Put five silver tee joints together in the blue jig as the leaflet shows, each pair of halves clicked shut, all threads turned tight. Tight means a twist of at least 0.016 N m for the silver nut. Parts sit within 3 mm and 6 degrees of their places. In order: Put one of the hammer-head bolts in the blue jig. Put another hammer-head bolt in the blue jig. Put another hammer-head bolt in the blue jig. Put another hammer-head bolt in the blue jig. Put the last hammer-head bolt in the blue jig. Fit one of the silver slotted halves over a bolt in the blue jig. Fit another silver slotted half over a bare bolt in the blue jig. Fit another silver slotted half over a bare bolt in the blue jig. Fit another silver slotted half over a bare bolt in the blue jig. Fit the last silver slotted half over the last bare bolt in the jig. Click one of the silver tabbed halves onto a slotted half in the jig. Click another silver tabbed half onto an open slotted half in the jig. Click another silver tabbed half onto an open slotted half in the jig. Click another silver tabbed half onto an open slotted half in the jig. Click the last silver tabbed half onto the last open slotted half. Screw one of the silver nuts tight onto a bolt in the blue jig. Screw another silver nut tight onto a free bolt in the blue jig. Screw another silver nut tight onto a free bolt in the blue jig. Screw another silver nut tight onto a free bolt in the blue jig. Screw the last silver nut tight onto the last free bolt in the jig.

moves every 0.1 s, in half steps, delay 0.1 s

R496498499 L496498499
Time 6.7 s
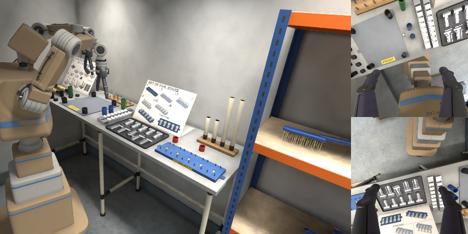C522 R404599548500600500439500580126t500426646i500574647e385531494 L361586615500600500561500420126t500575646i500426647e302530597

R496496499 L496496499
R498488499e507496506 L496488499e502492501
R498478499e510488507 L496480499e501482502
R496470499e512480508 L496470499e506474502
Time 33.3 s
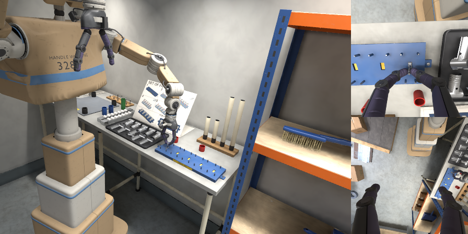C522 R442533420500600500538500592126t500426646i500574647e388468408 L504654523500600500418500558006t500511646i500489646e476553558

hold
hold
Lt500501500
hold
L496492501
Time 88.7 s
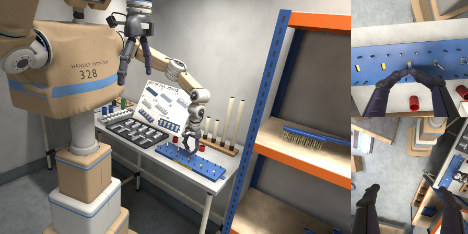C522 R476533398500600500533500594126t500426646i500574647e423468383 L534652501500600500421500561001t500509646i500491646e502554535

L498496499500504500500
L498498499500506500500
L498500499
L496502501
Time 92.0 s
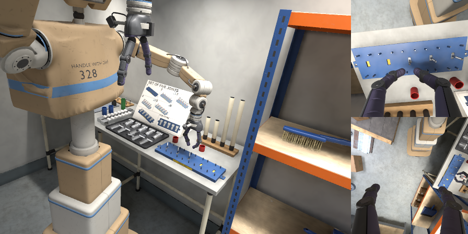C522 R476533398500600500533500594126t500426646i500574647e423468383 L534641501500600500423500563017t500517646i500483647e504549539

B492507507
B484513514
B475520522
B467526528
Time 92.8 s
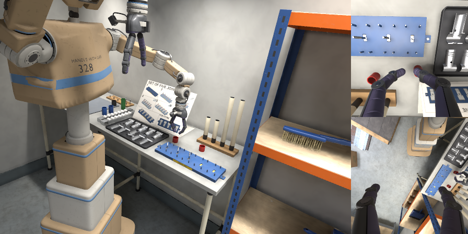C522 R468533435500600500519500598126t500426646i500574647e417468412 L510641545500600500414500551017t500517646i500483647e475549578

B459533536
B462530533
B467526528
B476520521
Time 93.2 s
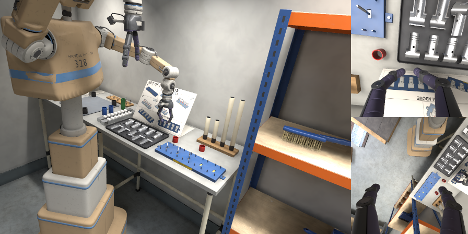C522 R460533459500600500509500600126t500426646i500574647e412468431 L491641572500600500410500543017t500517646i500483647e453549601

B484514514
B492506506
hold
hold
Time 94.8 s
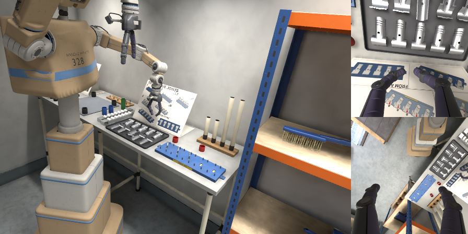C522 R458533465500600500507500600126t500426646i500574647e410468436 L473640594501600501412500547017t500517646i500483647e438548627

L426486571499508502500
L421484569499506502500
L419480567499506502500
L420478565499506502500
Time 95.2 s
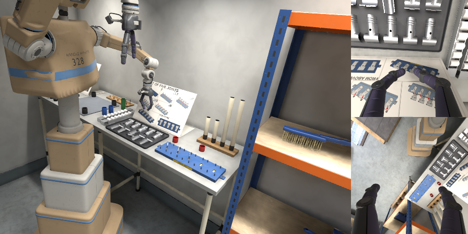C522 R458533465500600500507500600126t500426646i500574647e410468436 L457637609500600500414500552017t500517646i500483647e424544643

L421476567500504500500
R497498497 L421478569500504500500
L427482569499506502500
L432486574499508502500
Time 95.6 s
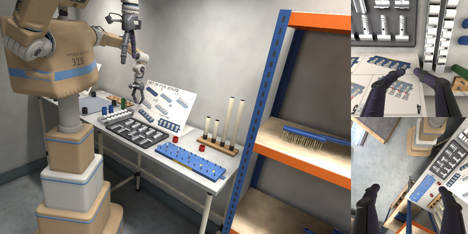C522 R458533465500600500507500600126t500426646i500574647e410468436 L440633624501600500416501555017t500517646i500483647e405538655

L436494582499508502500
L443500586500508500500
L450504590500508500500
L453508593500508500500
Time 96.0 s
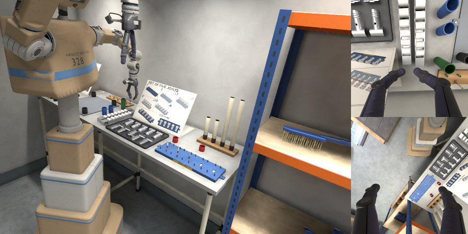C522 R458533465500600500507500600126t500426646i500574647e410468436 L428633644500600500420500560017t500517646i500483647e388531660

L458510592
L459510595502504501500
Re501500504 L459510596e475496501
L459510596501502498500
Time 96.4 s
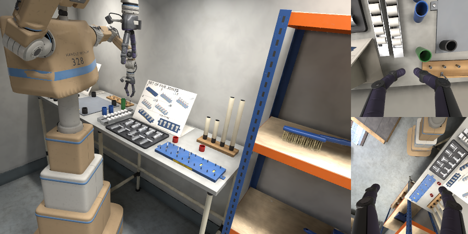C522 R458533465500600500507500600126t500426646i500574647e410468436 L420636665499600500422500563017t500517646i500483647e381528660

L460512593
L458514590
L461518587
L464522579
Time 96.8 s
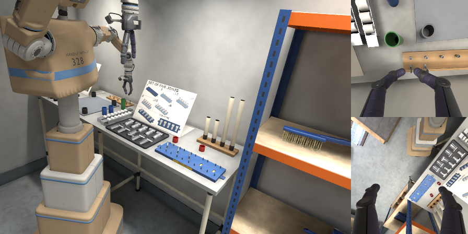C522 R458533465500600500507500600126t500426646i500574647e410468436 L411640685500600499422501563017t500517646i500483647e382529660

L471526560502498501500
L479530544
L488524522
L494516507
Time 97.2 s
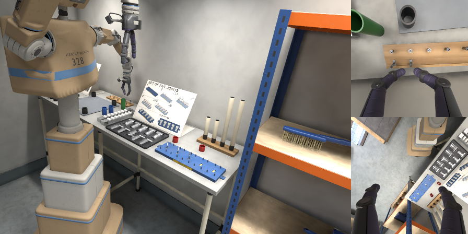C522 R458533465500600500507500600126t500426646i500574647e410468436 L407647696500600499422500563017t500517646i500483647e388535660

L498506499
L496500499
hold
hold
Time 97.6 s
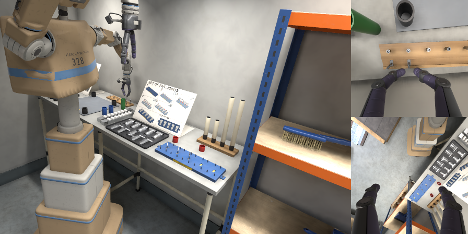C522 R458533465500600500507500600126t500426646i500574647e410468436 L407648696500600500422500562017t500517646i500483647e389536659

hold
hold
L499496496
hold
hold
L499496498
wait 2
L499506498
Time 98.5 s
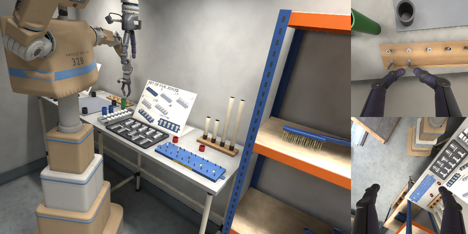C522 R458533465500600500507500600126t500426646i500574647e410468436 L407648696500600500422500562017t500517646i500483647e389536659

L499516498
L499522498
L497522497
L497516497
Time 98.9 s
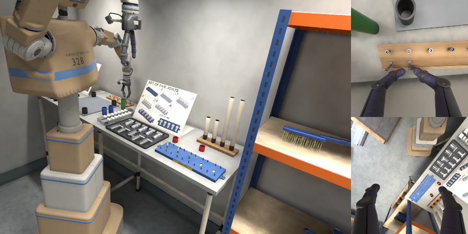C522 R458533465500600500507500600126t500426646i500574647e410468436 L407652696500600500422500562017t500517646i500483647e392540658

L497508497
hold
hold
hold
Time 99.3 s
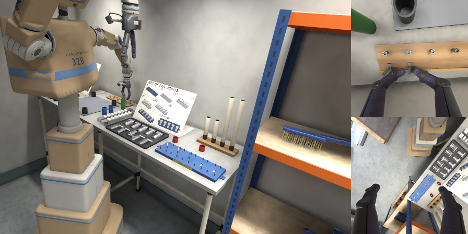C522 R458533465500600500507500600126t500426646i500574647e410468436 L407654696500600500422500562017t500517646i500483647e392541658

Lt500496500i500505500
hold
Lt500496500i500505500
Lt500496500i500505500
Lt500496500i500505500
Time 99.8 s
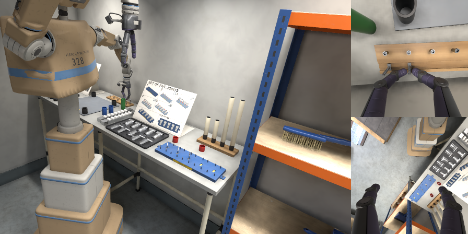C522 R458533465500600500507500600126t500426646i500574647e410468436 L407654696500600500422500562008t500513646i500488647e392541658

Lt500496500i500505500
Lt500498500i500501500
Lt500498499i500505498
Lt500495497i500510495
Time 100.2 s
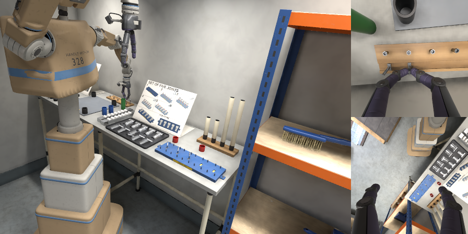C522 R458533465500600500507500600126t500426646i500574647e410468436 L407654696500600500422500562003t500510646i500490647e392541658

Lt500493497i500512494
Lt500492497i500512495
hold
L499494498t500493497
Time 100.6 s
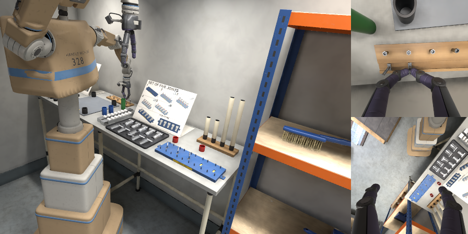C522 R458533465500600500507500600126t500426646i500574647e410468436 L407654696500600500422500562001t500509646i500492646e392541658

hold
L498494499
hold
hold
L497484495
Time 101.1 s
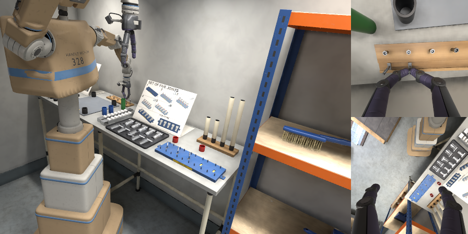C522 R458533465500600500507500600126t500426646i500574647e410468436 L407654696500600500422500562001t500509646i500492647e392541658

L499468496
L503450490
L508438479
L516432457
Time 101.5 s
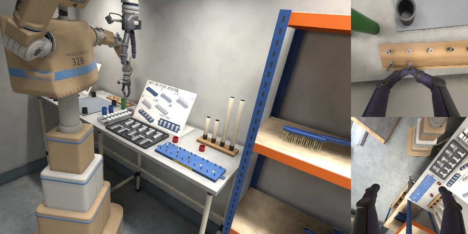C522 R458533465500600500507500600126t500426646i500574647e410468436 L408647695500600500422500562001t500509646i500492647e386533660

L526432435
L535442418
L539458411
L541470404
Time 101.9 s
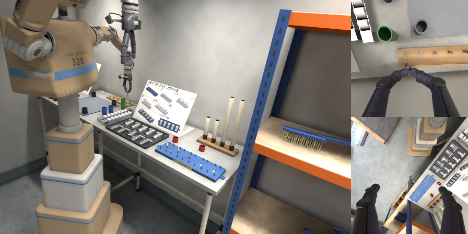C522 R458533465500600500507500600126t500426646i500574647e410468436 L414634680500600501422500562001t500509646i500492647e378526660

L542480402
L539486403
L539490399
L536494400
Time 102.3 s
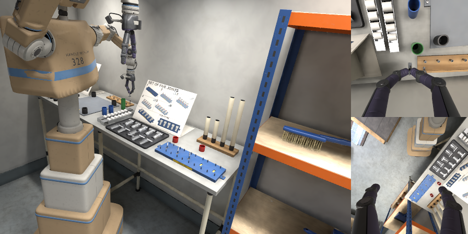C522 R458533465500600500507500600126t500426646i500574647e410468436 L423631660500600501422500562001t500509646i500492647e382527660

L534498399500502500500
L532500399
L532504399
L532506401498502499500
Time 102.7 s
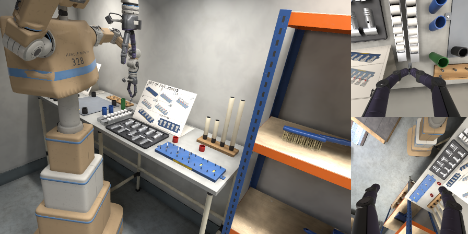C522 R458533465500600500507500600126t500426646i500574647e410468436 L431631638500600501422500563001t500509646i500492647e393533659

L534508401e584532474
L538510401500502500500
L542510402500502500500
L539510403
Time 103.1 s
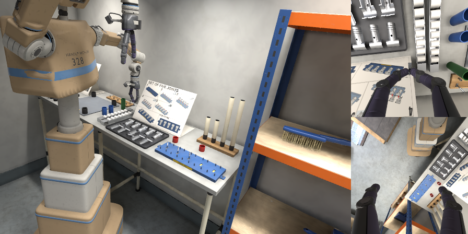C522 R458533465500600500507500600126t500426646i500574647e410468436 L439634617500600500423500564001t500509646i500492647e412540652

L541510404500502500500
L543508406e590512431
L543506404e590498421
L545504407e579498418
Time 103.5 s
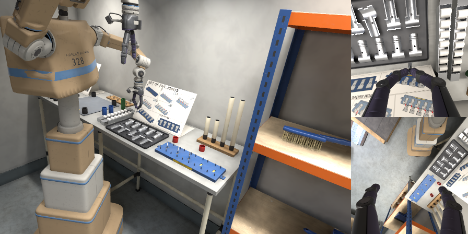C522 R458533465500600500507500600126t500426646i500574647e410468436 L449636596500600500424500565001t500509646i500492647e431544637

L545504407e565508414
L545502405e561500409
L544500402e556492403
L543496406e543498406
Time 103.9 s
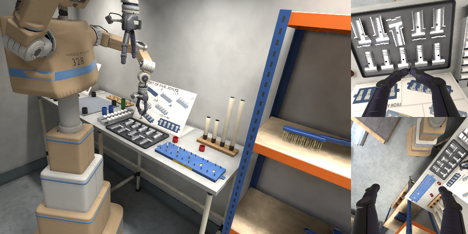C522 R458533465500600500507500600126t500426646i500574647e410468436 L459638576500600500424499565001t500509646i500492647e445544617

L541494405e536498402
L537494411e526500406
L536492416
L528490429
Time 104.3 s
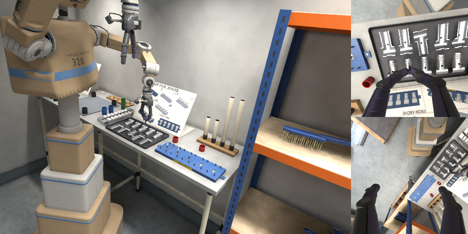C522 R458533465500600500507500600126t500426646i500574647e410468436 L469637556499600500424499565001t500509646i500492647e451544596

L521490446
L513492462499498498500
L506496479
L502498492
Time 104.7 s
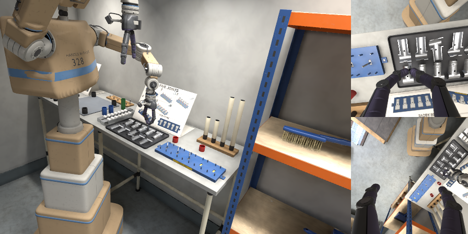C522 R458533464500600500507500600126t500426646i500574647e410468436 L473636545500600500423500564001t500509646i500492647e451544587

hold
L498496501
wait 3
L497498503
hold
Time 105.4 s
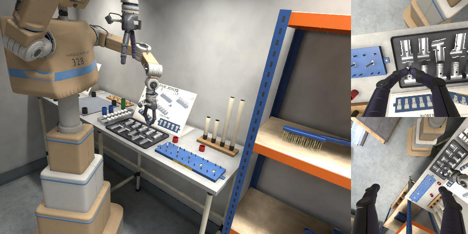C522 R458533464500600500507500600126t500426646i500574647e410468436 L474636544500600500423500564001t500509646i500492647e451544587

L495498503
hold
hold
hold
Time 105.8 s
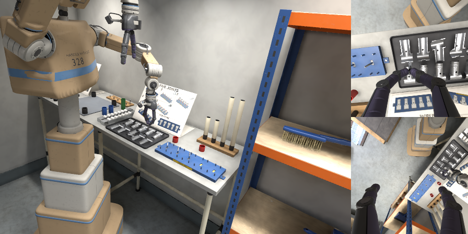C522 R458533464500600500507500600126t500426646i500574647e410468436 L473636544500600500423500564001t500509646i500492647e451544587

B501500500
B504497500
B509494500
B514491500
B518489500
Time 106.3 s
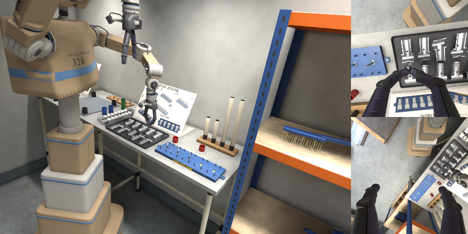C522 R460533463500600500507500600126t500426646i500574647e414468434 L476636543501600500423501564001t500509646i500492647e455544584

B522486501
B527483501
B531480500
B534478500
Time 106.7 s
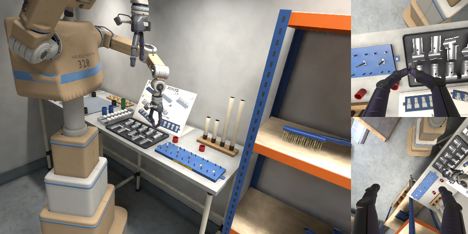C522 R470533456500600500506500600126t500426646i500574647e424468426 L486636536500600500423500564001t500509646i500492647e465544577

B537477500
B539476500
B541474501
B542473501
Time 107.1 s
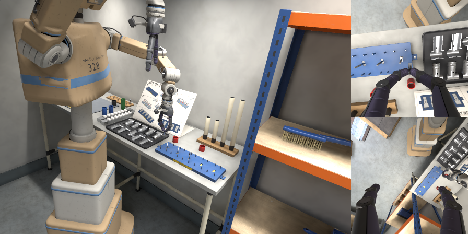C522 R486533445500600500506500600126t500426646i500574647e440468414 L501636524500600500423500564001t500509646i500492647e481544565

B543473500
B542473500
B541474501
B541474501
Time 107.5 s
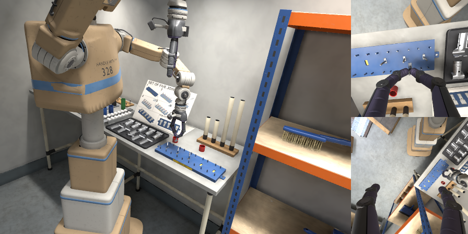C522 R504533432500600500506500600126t500426646i500574647e458468401 L519636512500600500423500564001t500509646i500492647e499544553

B538476500
B537476500
B534478500
B530481501
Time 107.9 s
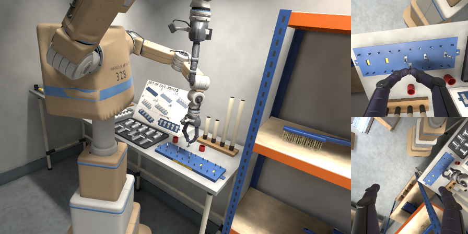C522 R519533420500600500506500600126t500426646i500574647e473468390 L535636500500600500423500564001t500509646i500492647e514544542

B527483501
B523486500
B519488500
L497498503 B514491500
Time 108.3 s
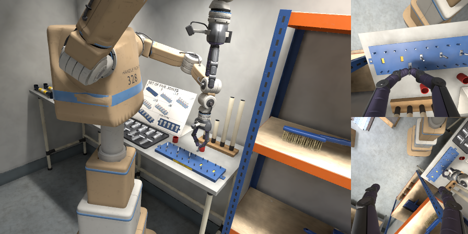C522 R530533413500600500506500600126t500426646i500574647e483468383 L545636493500600500423500564001t500509646i500492647e523544535

B509494500
hold
hold
hold
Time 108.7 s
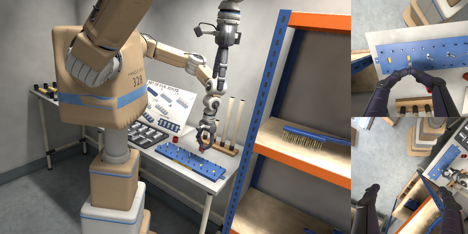C522 R533533410500600500506500600126t500426646i500574647e485468382 L548636490500600500423500564001t500509646i500492647e526544533

hold
hold
hold
hold
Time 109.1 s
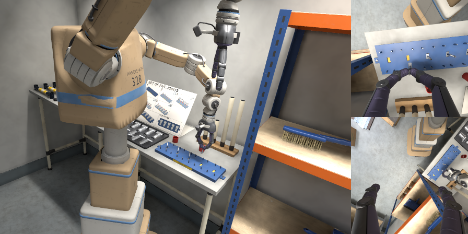C522 R533533411500600500506500600126t500426646i500574647e485468382 L548636491500600500423500564001t500509646i500492647e526544533

hold
hold
hold
L499506498
